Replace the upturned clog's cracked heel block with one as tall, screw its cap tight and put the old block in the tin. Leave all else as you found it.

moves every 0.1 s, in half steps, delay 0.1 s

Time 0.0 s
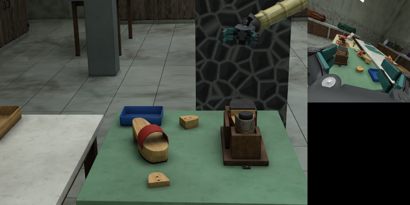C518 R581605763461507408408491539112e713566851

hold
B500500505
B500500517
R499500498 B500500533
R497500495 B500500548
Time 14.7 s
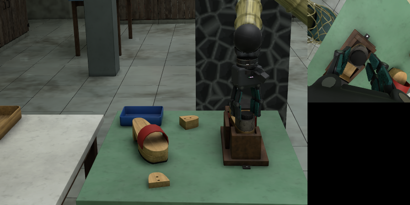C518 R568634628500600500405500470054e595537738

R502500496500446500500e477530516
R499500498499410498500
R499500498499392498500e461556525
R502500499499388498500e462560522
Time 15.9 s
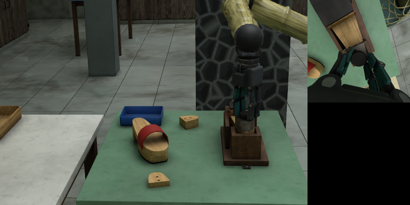C518 R568634628499600500575500434042e579564747

R502502496499394498500e482544501
R502502496499394498500e483542503
R502502496501394497500e484542500
R502502496500394496500e485542498
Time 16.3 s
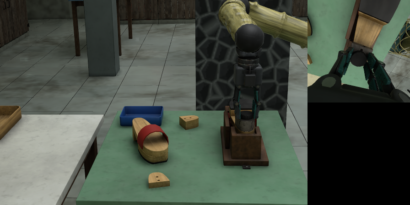C518 R568634628499600500600501507042e575573748

R502502496500394496500e486542499
R502502496500394496500e486540497
R502502496501394497500e488538495
R504502495501394497500e490534494
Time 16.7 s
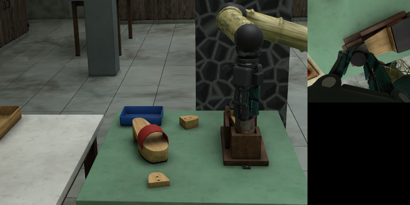C518 R568633628499600499565501576042e572581748

R504502495501394497500e490534494
R502502496501394497500e490534492
R502502496501394497500e491532493
R502502496501394497500e492530491
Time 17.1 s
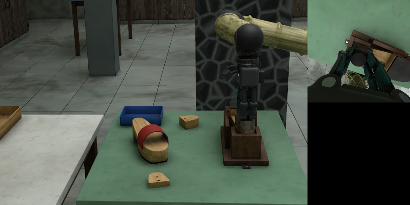C518 R568633628499600499492501600042e571588748

R502502496501394497500e492528491
R501502495501394497500e493528492
R501502495500400500500e494526494
R501502495500438500500
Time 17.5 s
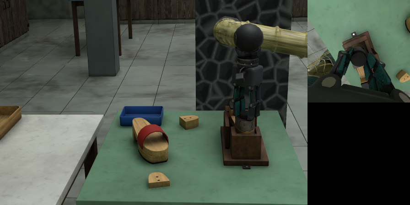C518 R568633628500600500423500564042e569594747

R501502495500478500500
hold
hold
R499500498
hold
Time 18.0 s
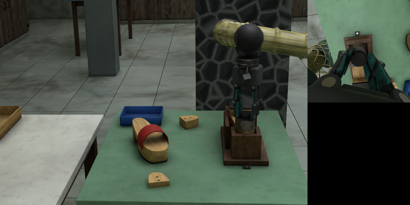C518 R568633628500600500413500549042e569595746

hold
R501500497
R500500500500500500500
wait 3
R502500496500506500512
R503502493500518500500
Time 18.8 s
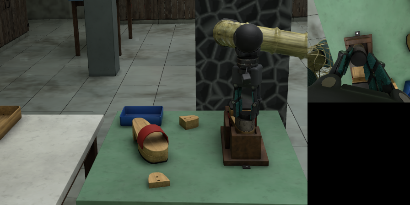C518 R568633628500600500413500549042e569596747

R502502496501552502500e502488499
R502500499501586502500e504482502
R500498500499602503500e506476506
R500500500499606503500e507474503
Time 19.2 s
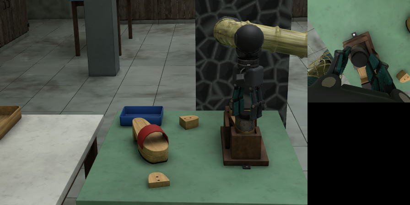C518 R568634628500600500437500577054e569593746

R500498500500606500500
R500498500500606500500e508468502
R500500500501604502500e507474503
R500500500499604503500e508472502
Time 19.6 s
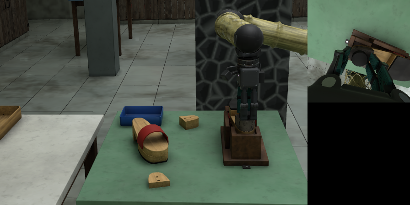C518 R568634628500600500511500599054e571586747

R500500500499606503500e509470504
R500498500500606500500
R500500500500604500500e512464500
R500498500501604502500e512466500
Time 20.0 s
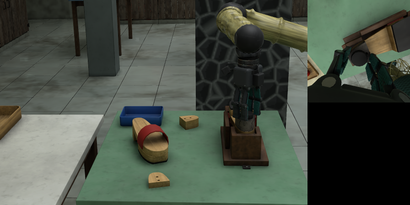C518 R568634628500600500579500562054e573579748

R500498500501606502500e512468500
R500498500499606503500e513464499
R500500500498604501500e515462498
R500500500500604500500e515460498
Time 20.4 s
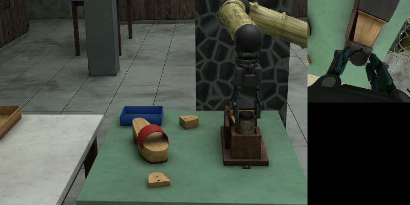C518 R568634628500600500599500487054e576572747

R500498500500606500500e516460495
R500498500501606502500e519458496
R501498502501604502500e520458495
R500500500501604502500
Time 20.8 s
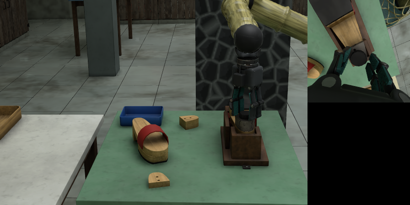C518 R568634627500600500560500420054e579563746

R500500500498606501500e523454491
R500498500498608501500e524456493
R499498503501610502500e528452488
R500498500501610502500e532448483
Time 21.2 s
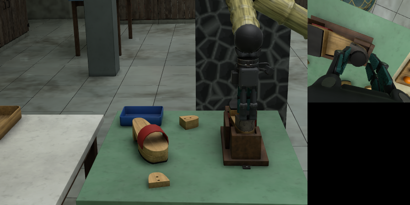C518 R568634627500600499485499401054e584553744

R501498497499610503500e533446481
R500498500498610501500e536446479
R499498503500602500500e536450479
R500498500500564500500
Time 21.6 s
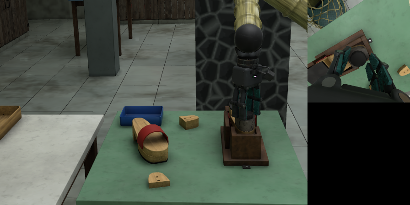C518 R568634627500600500417500445054e592541740

hold
hold
R498500501500500500500
R500500500
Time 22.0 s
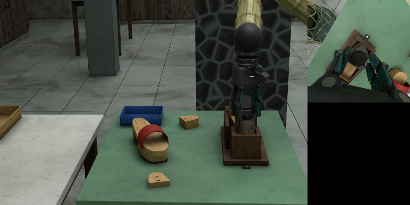C518 R568634627500600500404500471054e595537738

R502500499500498500478
R500500500500494500500
R500500500500482500500
R500500500500446500500e479530515
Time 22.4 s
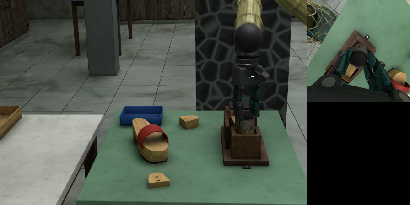C518 R568634627500600500405500469042e595537738

R500500500500410500500e465550523
R500500500499392498500e460556524
R502500499501388497500e463556520
R502500499501390497500e465558516
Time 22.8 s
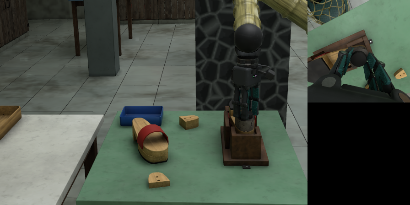C518 R568634628500600499437499422042e589546742

R501500497501390497500e470554513
R501502497502392499500e473550509
R501502497500394500500e475548508
R501502497499394498500e476548507
